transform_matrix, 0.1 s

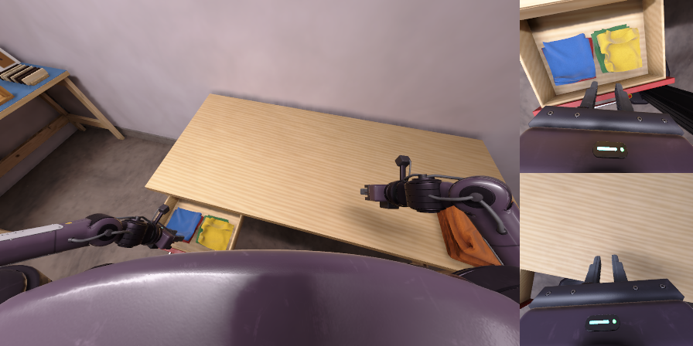R 381 -372 1035, 46 0 -89, 0 -100 0, 20. L 272 328 860, 16 -20 -97, -53 -84 9, 32. Base. Head 0 58. Camera 121 0 1575, 53 0 -85, 0 -100 0
right matrix: 0.886 -0.003 0.463 0.381 -0.002 -1.000 -0.003 -0.372 0.463 0.002 -0.886 1.035; gripper: 0.020
left matrix: 0.831 -0.532 0.162 0.272 -0.499 -0.843 -0.202 0.328 0.244 0.087 -0.966 0.860; gripper: 0.032
base: 0.000 0.000 0.000
head: 0.000 1.014

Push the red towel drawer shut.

right matrix: 0.886 -0.003 0.463 0.381 -0.003 -1.000 -0.003 -0.372 0.463 0.001 -0.886 1.035
left matrix: 0.741 -0.637 0.214 0.254 -0.615 -0.771 -0.166 0.333 0.271 -0.008 -0.963 0.860
